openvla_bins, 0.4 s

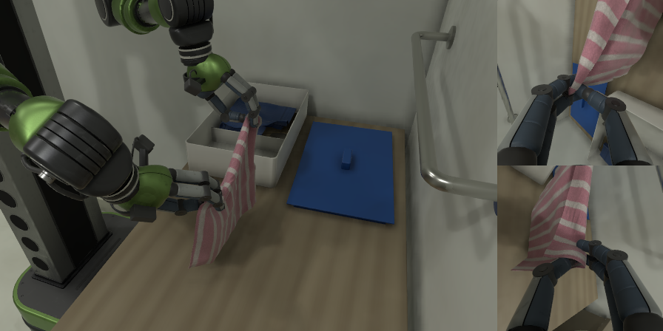R -56 54 577, 78 18 60, 60 -51 -62, 0, tips 0 -1 144, 12 3 146, -12 3 147. L 5 -88 702, 70 70 15, -63 49 61, 0, tips 0 -3 142, 12 -5 147, -12 2 143. Base. Camera 574, -1 -81 -58

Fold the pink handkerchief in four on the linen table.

119 131 135 130 127 130 0 128 128 128 128 128 128 128 128 128 117 131 134 128 127 130 0 128 128 128 128 128 128 128 128 128 128 128 128
